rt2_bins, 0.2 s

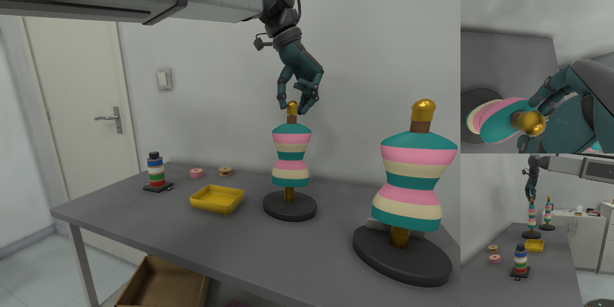R 675 -229 1070, -30 13 -95, 62 -73 -29, 36, tips 15 22 122, 24 72 123, 6 72 123, -8 30 74, -18 31 67. Base. Camera 140 -317 1094, 87 43 -25, 43 -90 -4

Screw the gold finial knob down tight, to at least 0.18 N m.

0 129 129 129 135 146 212 157 128 128 128 128 128 128 128 128 128 128 128 129 128 128 128 128 128 128
